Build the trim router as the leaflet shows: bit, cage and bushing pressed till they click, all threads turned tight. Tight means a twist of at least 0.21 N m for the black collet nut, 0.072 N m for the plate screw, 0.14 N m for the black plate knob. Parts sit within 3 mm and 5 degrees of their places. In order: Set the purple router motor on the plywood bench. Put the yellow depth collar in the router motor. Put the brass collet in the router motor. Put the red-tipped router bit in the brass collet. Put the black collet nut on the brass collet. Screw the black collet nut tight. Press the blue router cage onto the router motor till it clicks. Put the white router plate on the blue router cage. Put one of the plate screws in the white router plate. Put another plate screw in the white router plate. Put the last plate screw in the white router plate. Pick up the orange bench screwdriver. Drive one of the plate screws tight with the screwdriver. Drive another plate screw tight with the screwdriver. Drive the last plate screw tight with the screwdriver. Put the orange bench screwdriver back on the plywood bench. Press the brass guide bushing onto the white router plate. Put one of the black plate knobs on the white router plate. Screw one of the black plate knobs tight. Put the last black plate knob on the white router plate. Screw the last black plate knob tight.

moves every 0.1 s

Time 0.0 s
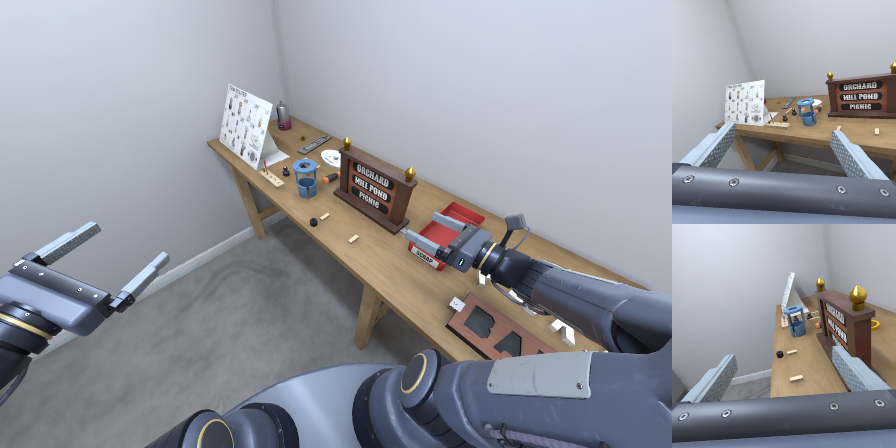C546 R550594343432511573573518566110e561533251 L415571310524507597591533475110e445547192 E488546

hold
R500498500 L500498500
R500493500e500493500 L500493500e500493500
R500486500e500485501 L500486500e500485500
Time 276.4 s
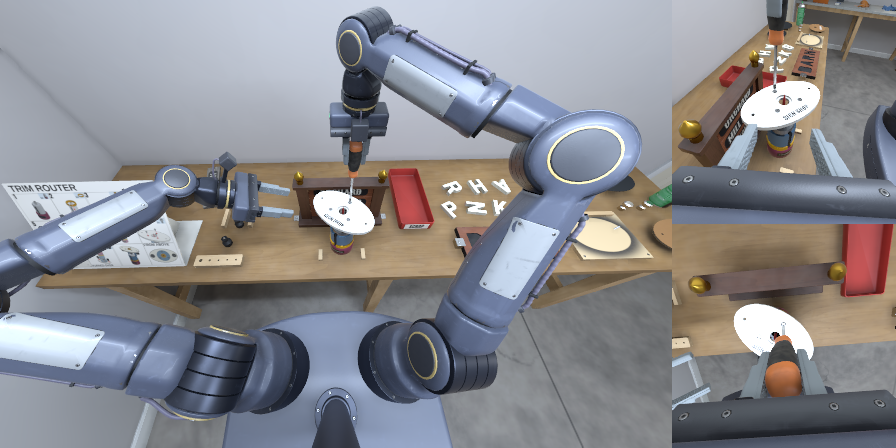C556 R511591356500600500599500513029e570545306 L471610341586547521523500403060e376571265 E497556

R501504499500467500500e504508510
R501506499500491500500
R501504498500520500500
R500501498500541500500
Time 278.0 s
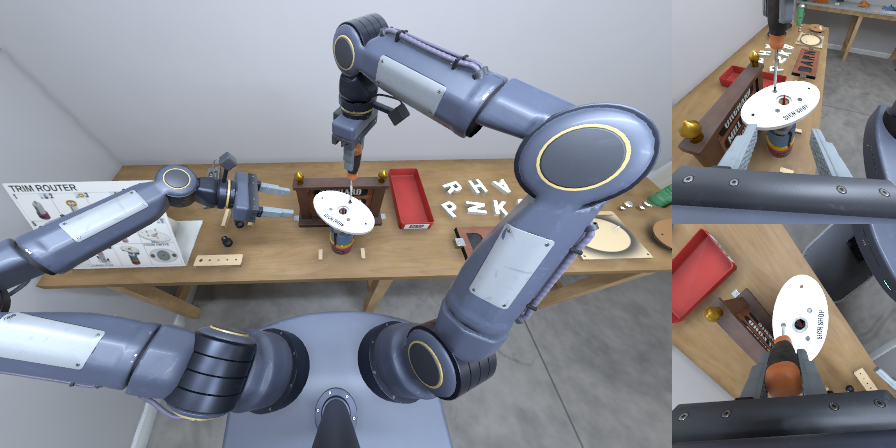C556 R510593356501600500439500420029e563539299 L471611341586547521523500403060e376571266 E497556

R500501500501556501500
R500501500501555501500
R500501500501556501500
R501501501501555501500
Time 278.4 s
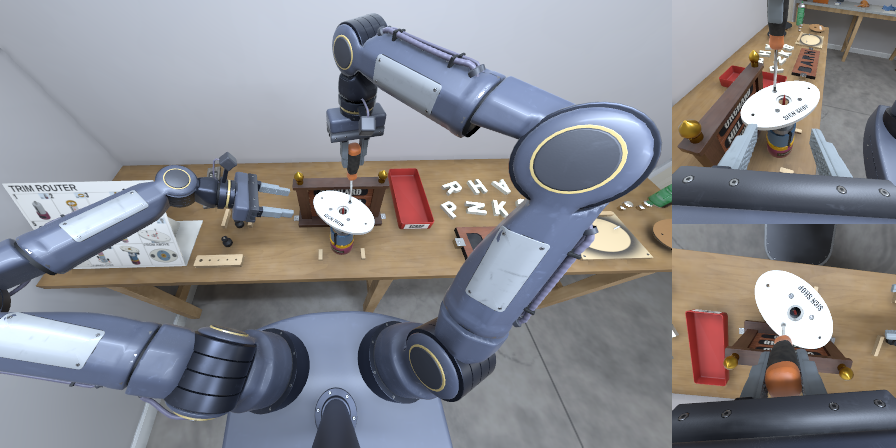C556 R510593356501600500401501486029e561538297 L471611341586547521523500403060e376571266 E497556

R501501501501555501500
R501501500501556501500
R501501500501556501500
R501501500501555501500
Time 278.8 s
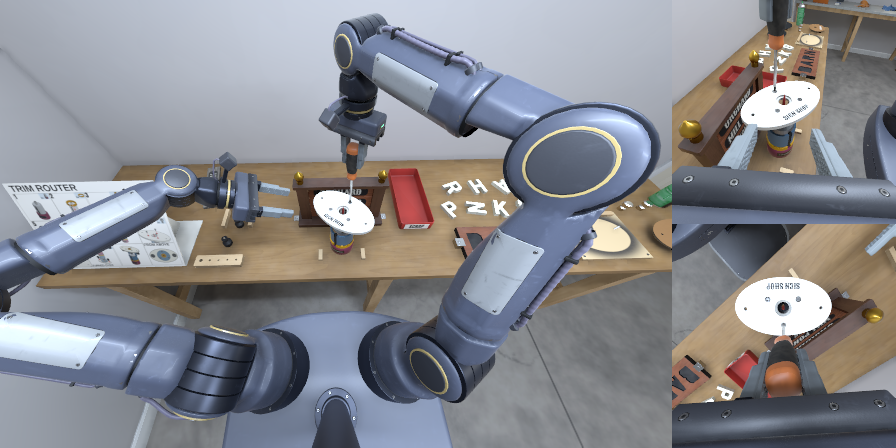C556 R510593357500600499421501561029e558536295 L471611341586547521523500403060e376571266 E497556

R501501500501555501500
R501501500501551501500
R501501500501533500500
R501501499501514500500
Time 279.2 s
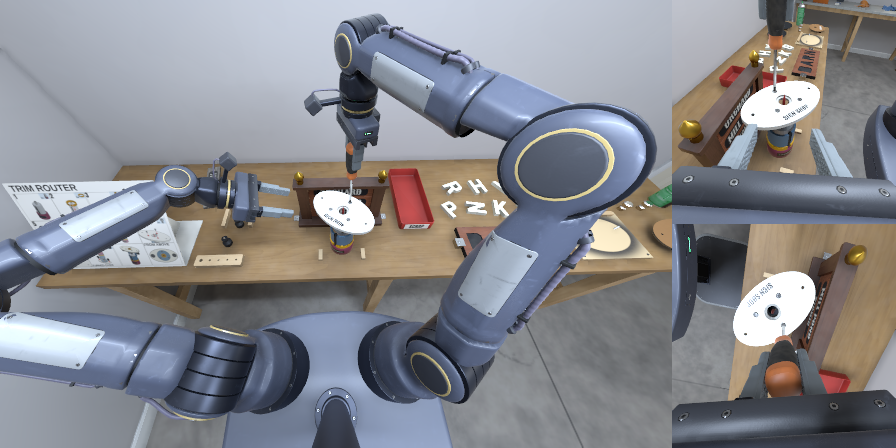C556 R510593357501600499466501594029e556535293 L471611341586547521523500403060e376571266 E497556

hold
hold
R501497500
R501494500501497501500
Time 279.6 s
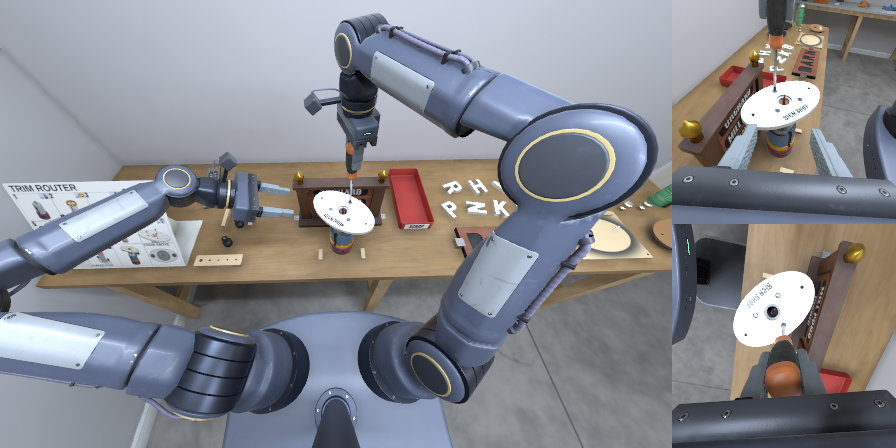C556 R510592357501600499467501594029e556535293 L471611341586547521523500403060e376571266 E497556

R501493499501479500500
R501496498501459500500
R500498499500449500500
R500499499500447500500
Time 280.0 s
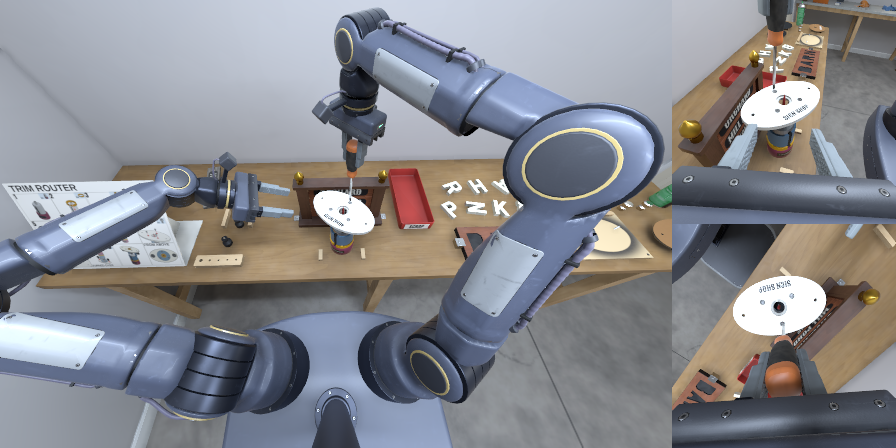C556 R510591357500600500420500560029e557536293 L471611341586547521523500403060e376571265 E497556

R500499499500446500500e508505508
R501500498500446499500
R501500498500447499500
R500500498500446500500
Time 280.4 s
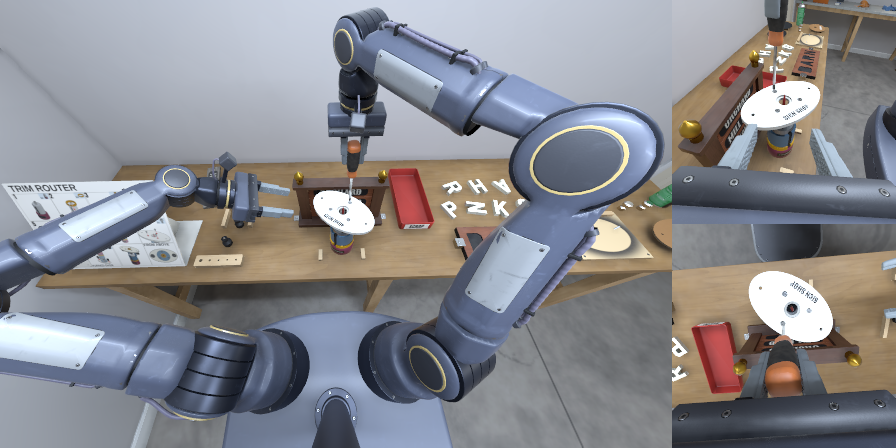C556 R510591356500600500401500487029e560537296 L471610341586547521523500403060e376571265 E497556

R501499498500447500500
R501499498500445500500
R501499498500446499500
R501499498500446499500
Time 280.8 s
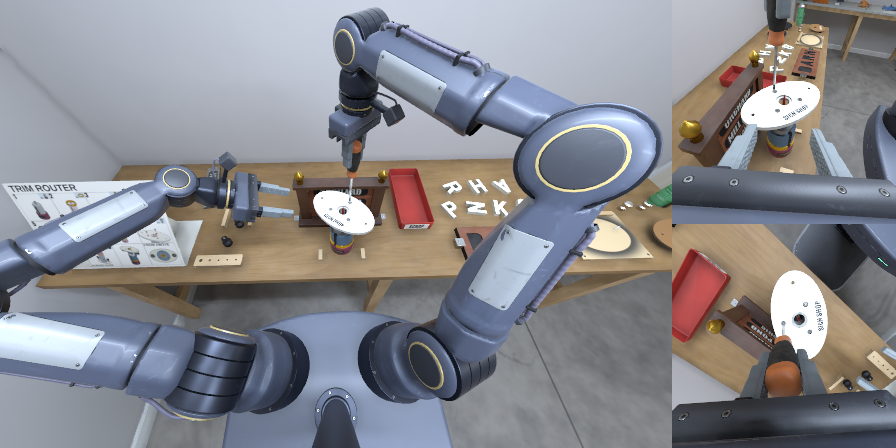C556 R510591356500600500439500421029e562538298 L471610341586547521523500403060e376571265 E497556

R501499498500445500500
R502499498500445500500
R502500498500446500500
R502500498500446500500e508507508
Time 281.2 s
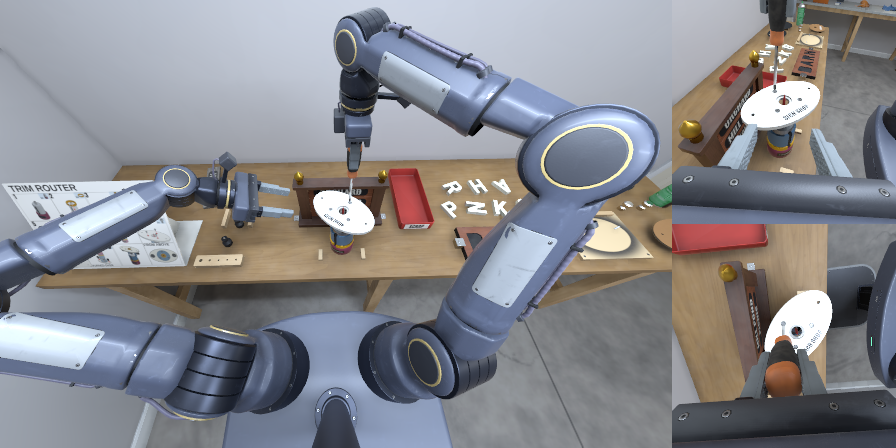C556 R510591356500600500513500401029e565540300 L471610341586547521523500403060e376571265 E497556

R502499499500446500500
R502499499501445500500
R501499499501446500500
R501499499500446500500
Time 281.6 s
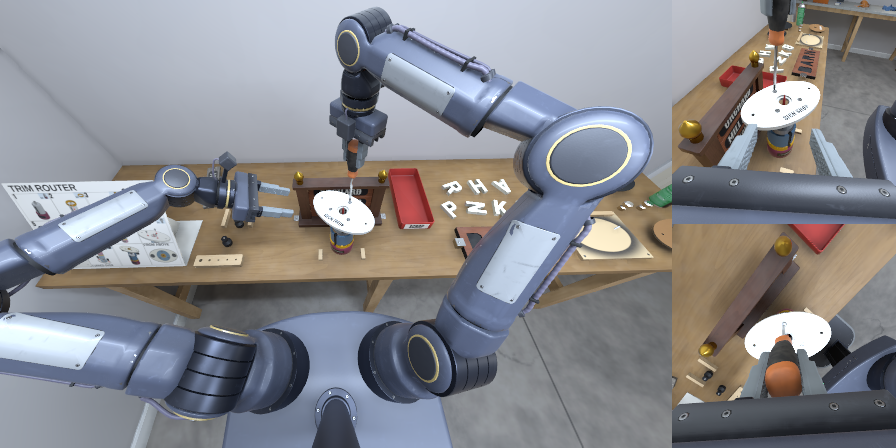C556 R510591356500600500580500439029e568543303 L471610341586547521523500403060e376571265 E497556

R501499499500447500500
R502500499500446500500
R502500499500445500500
R502501500500450500500e506510511
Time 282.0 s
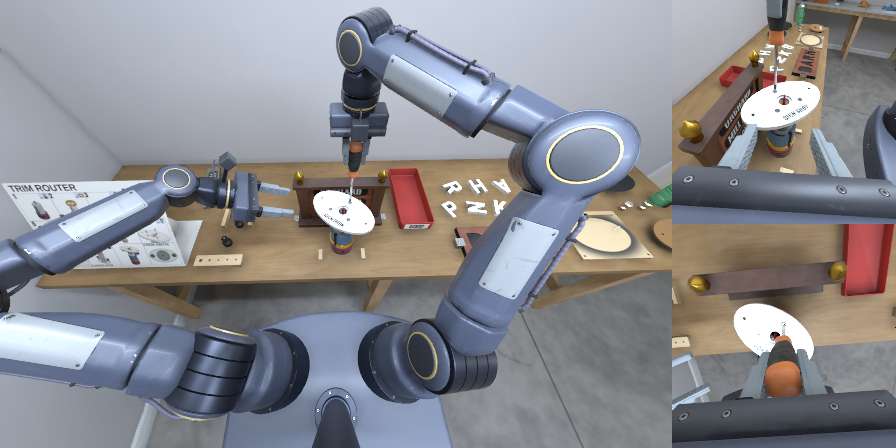C556 R511591356500600500599500513029e570545306 L471610341586547521523500403060e376571265 E497556

R501503500500468500500
R501506499500491500500
R500504498501519500500
R500502498501541500500
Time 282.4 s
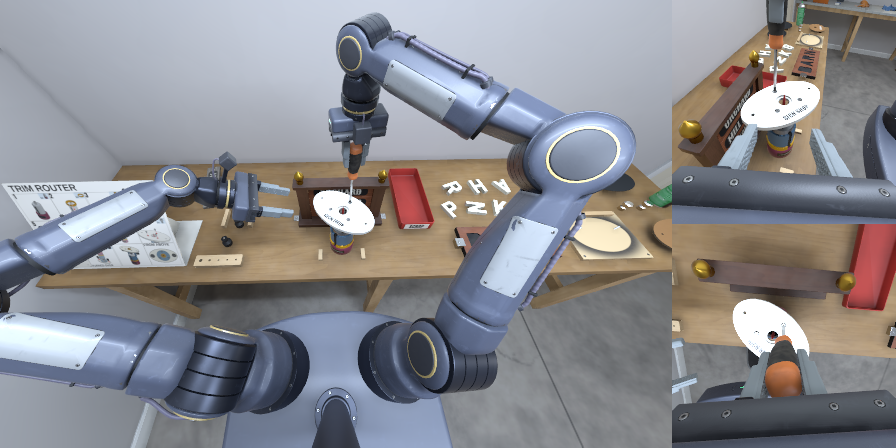C556 R511593356500600500599500512029e571547307 L471610341586547521523500403060e376571265 E497556

R500501498500552500500
R500501499500554501500
R500501499500556501500
R500501499500556501500
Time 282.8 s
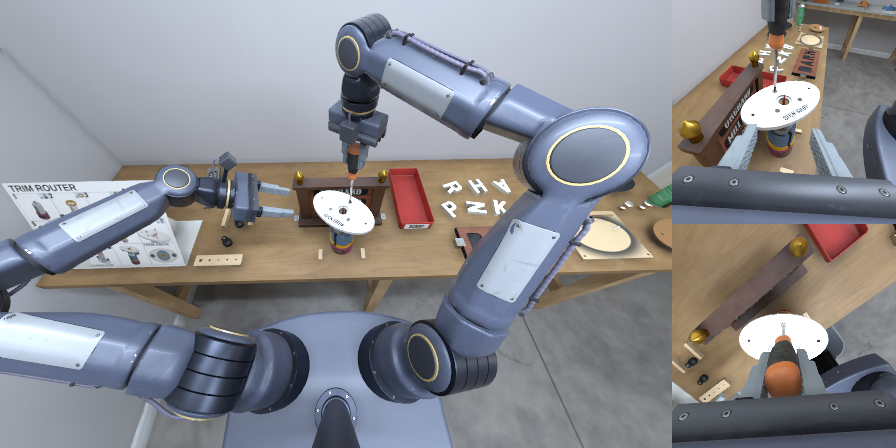C556 R510593356500600500580500440029e569543304 L471610341586547521523500403060e376571265 E497556

R499501499500556501500
R499501499500555501500
R499501499500555501500
R499501499500556501500e496496496
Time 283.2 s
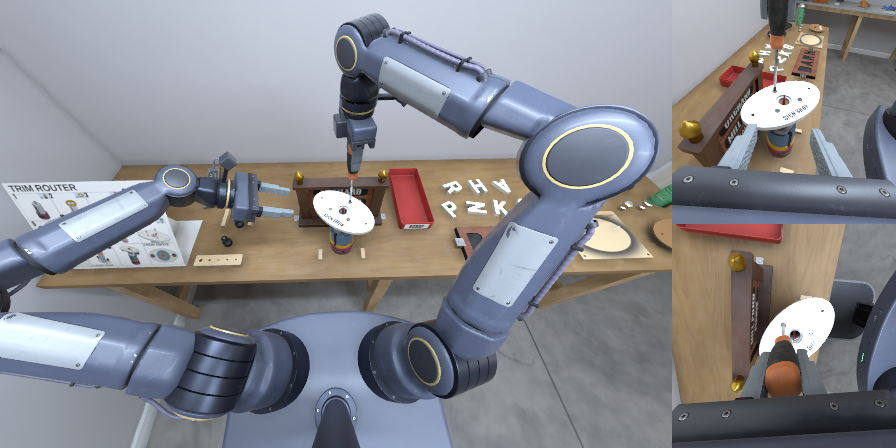C556 R510593356500600500513500401029e566541301 L471610341586547521523500403060e376571266 E497556

R499501500500555501500
R499501500500554501500
R499501500501554501500
R500501500501555501500
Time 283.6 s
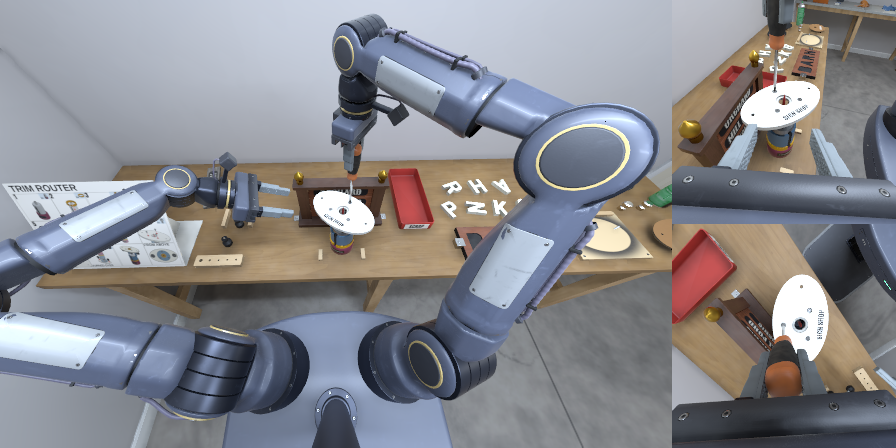C556 R510593356501600500440500420029e563539299 L471611341586547521523500403060e376571266 E497556

R500501500501555501500
R500501500501556501500
R500501500501555501500
R501501501501555501500
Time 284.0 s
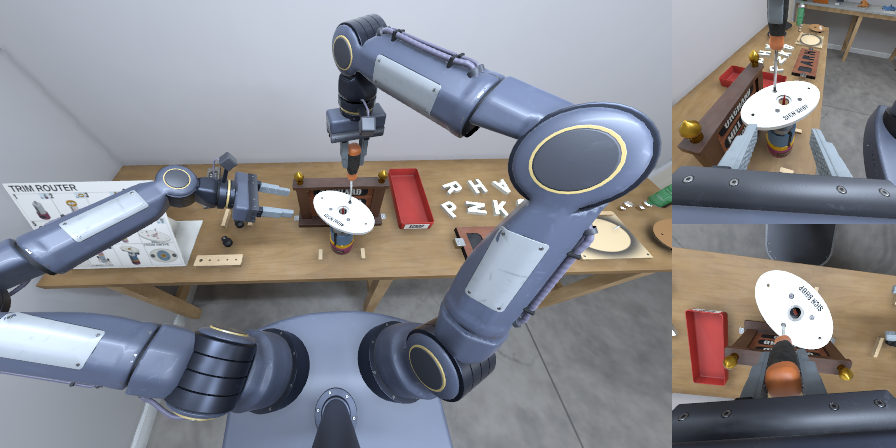C556 R510593356501600500401501486029e560537297 L471611341586547521523500403060e376571266 E497556

R501501501501556501500
R501501500501556501500
R501501500501555501500
R501501500501555501500
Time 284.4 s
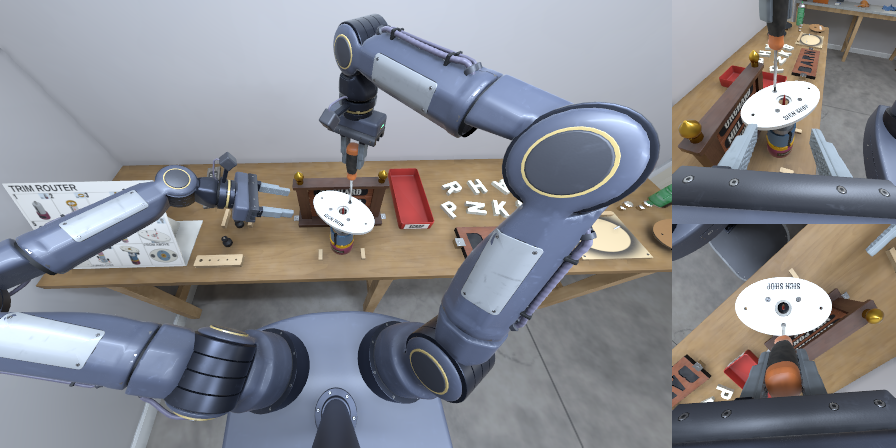C556 R510593357500600499421501561029e558536295 L471611341586547521523500403060e376571266 E497556

R501501500501555501500
R502501500501551501500
R501501500501534500500
R501501499501514500500
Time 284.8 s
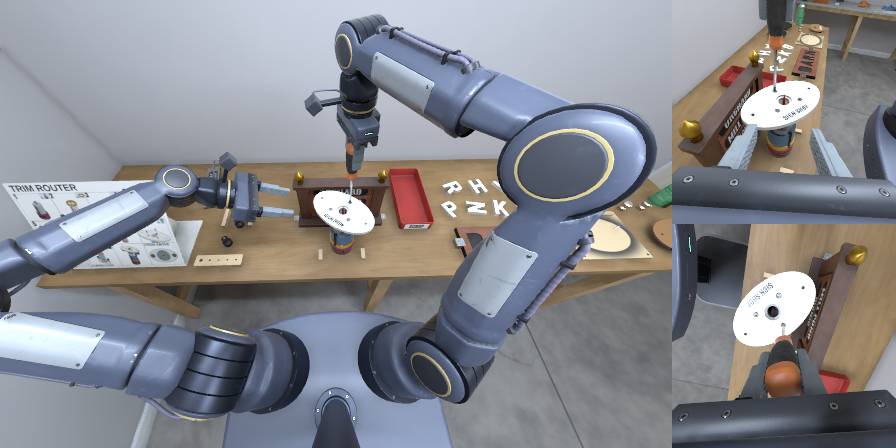C556 R510593357501600499466501594029e555535293 L471611341586547521523500403060e376571266 E497556

hold
hold
R501497500
R501494500501497500500
